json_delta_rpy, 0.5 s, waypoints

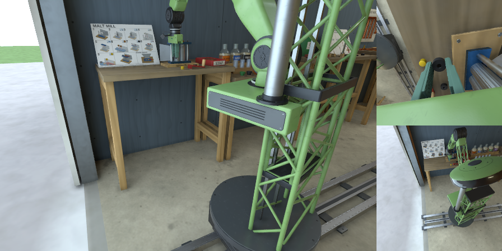R 793 -87 868, 1 0 -100, 99 -13 1, 27. Base. Camera -367 773 1018, 70 -59 -40, -64 -77 1

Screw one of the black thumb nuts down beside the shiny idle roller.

{"arm": {"position": {"x": 35.3, "y": -13.6, "z": 115.8}, "rotation": {"roll": 0.1, "pitch": 0.0, "yaw": 24.2}, "grip": 0.00}, "base": {"forward": 0.1, "left": 0.2, "turn_left": 0.0}}
